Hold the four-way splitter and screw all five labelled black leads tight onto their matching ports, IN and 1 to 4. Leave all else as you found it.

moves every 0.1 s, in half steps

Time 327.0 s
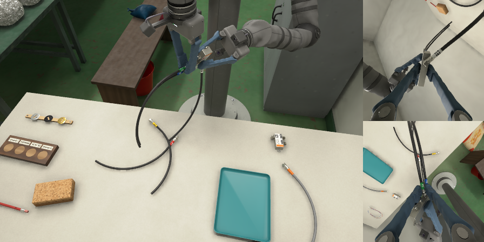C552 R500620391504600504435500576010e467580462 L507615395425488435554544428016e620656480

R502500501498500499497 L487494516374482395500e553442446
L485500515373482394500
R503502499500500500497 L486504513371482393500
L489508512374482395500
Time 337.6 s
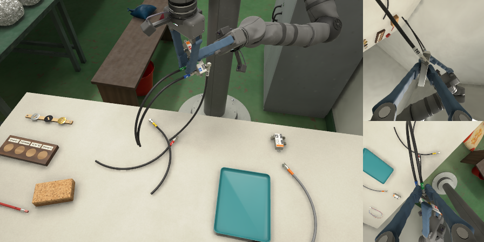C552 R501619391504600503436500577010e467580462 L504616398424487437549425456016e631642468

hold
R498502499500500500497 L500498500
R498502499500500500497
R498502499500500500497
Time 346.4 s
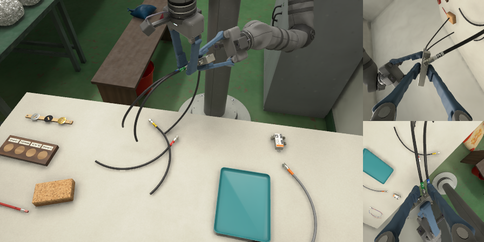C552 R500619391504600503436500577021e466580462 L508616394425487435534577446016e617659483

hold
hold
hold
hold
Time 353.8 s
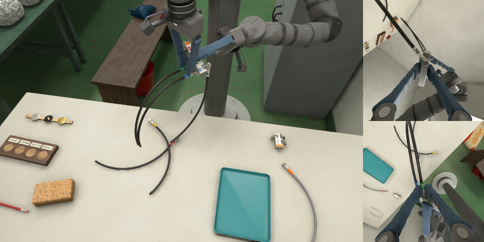C552 R501619391505600503436500577010e466580462 L504616399423488437547423458016e631641467

hold
L501498498
hold
R499502502500500500511
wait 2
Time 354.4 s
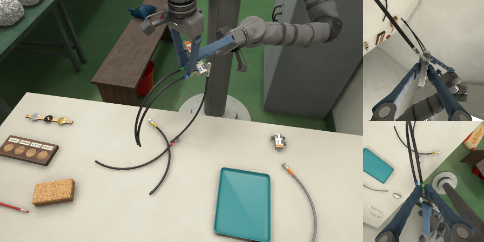C552 R501619391504600503436500577010e466580462 L504616398424487437548423458016e631641468

hold
L499498502499500502500
L499498502
hold
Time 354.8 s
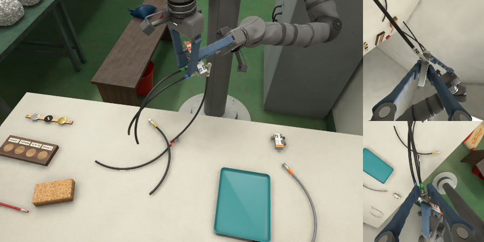C552 R500619391504600503436500577021e466580462 L504616398424487436548423458016e631642468

hold
L500498500511502510500
R498502499 L504494497543508538500
R498504499 L506490492579514570500
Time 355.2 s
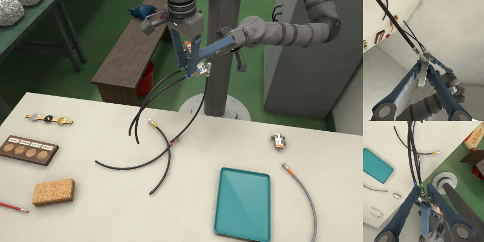C552 R500619391504600503436500577021e466580462 L505616398424487436551428453016e630643468

L510490489607518594500
L515494485622520604500
L515498483626520608500
L515502483626520608500
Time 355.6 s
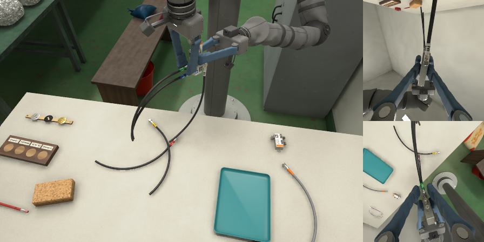C552 R500620391504600503436500577021e466580462 L506614396424487436565497424016e625651475

L513506484626520608500e452548549
L512508486615518600500e455542544
L507508490582514572500e466528532
hold
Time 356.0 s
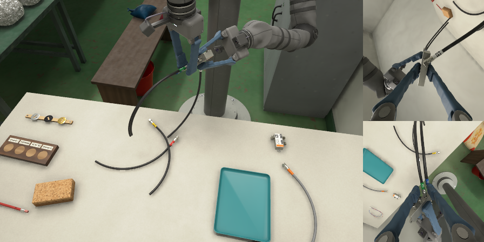C552 R500620391504600503436500577021e466580462 L508616394425487436539570440016e618658482

hold
L500498500
L500498500503500504500
hold
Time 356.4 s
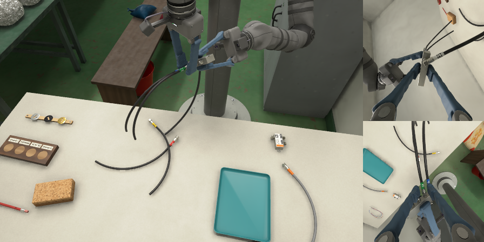C552 R500619391504600503436500577021e466580462 L508616394425487436533577446016e617659483

hold
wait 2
R500502500500500500486
hold
hold
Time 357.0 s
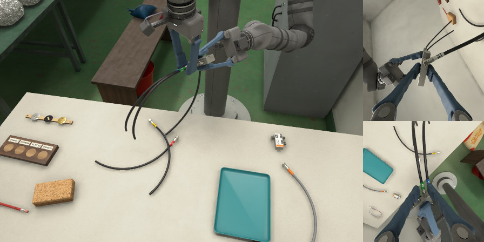C552 R500619391504600503436500577021e466580462 L508616394425487435533578446016e617659483

hold
hold
hold
hold
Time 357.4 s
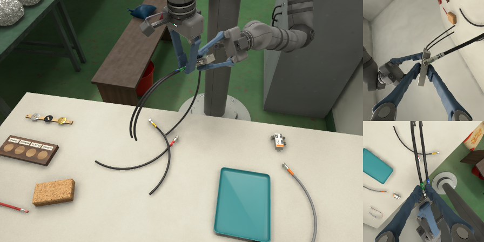C552 R500620391504600503436500577010e466580462 L508616394425487435533578446016e617659483

R501500498500500500497
R501500498500500500497 L498496504480498483500
R502500501500500500497 L495492509443492453500
L491490513409486424500
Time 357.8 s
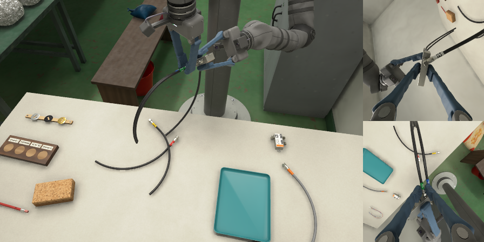C552 R500620391504600503436500577010e466580462 L508616394425487435539570441016e618658482

L489490517385482405500
L487494516376482395500
L487498516374480392500
L485502515374482392500
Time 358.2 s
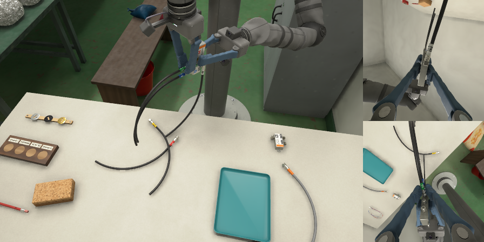C552 R500620391504600503436500577010e466580462 L506614396424487436565498424016e624652476

L486508513371480393500
L491508509391484410500e539436450
R500500500 L495506504427490440500e527454465
R500500500500500500497 L499502502463494467500
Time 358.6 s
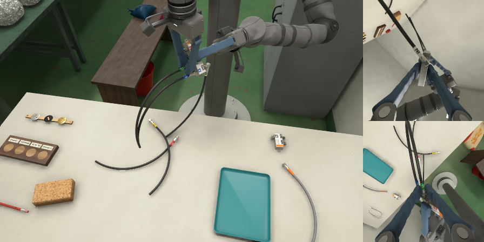C552 R500620391504600503436500577010e466580462 L504616398424487437552429452016e630643469

R500500500500500500497
R498500499500500500497 L501498498
R497502501500500500497
R497502501500500500497
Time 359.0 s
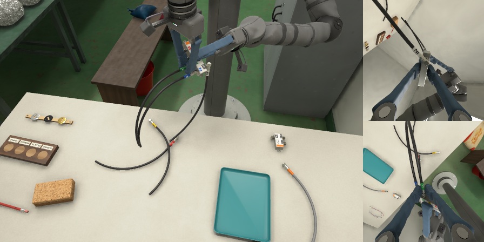C552 R501619391504600503436500577010e466580462 L504616398423488437548423457016e631641467

R497502501500500500497
R497502501500498500497
R500502500500498500497
R500502500500500500497
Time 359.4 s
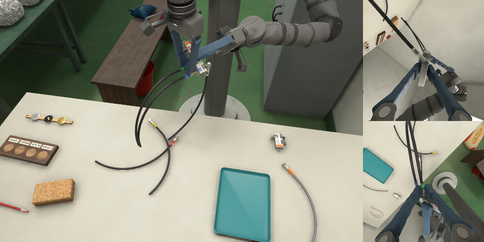C552 R501619391505600503436501576010e466580462 L504616399423488437547423457016e631641467

hold
hold
R497500501499500502497
R497500501499500502497
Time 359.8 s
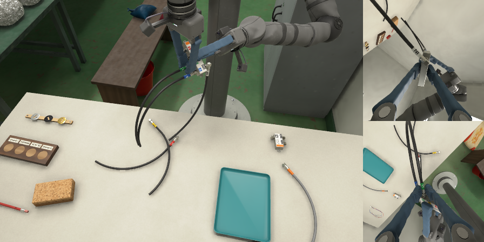C552 R501619391505600503436501577010e466580462 L504616398423488437547423457016e631641467

L501498498499500502500
hold
hold
hold
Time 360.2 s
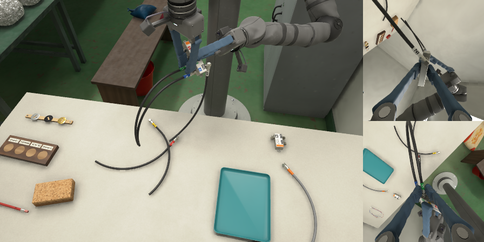C552 R500619391504600503436501577010e466580462 L504616399423487437548423457016e631641467

hold
hold
R499502502500498500511
hold
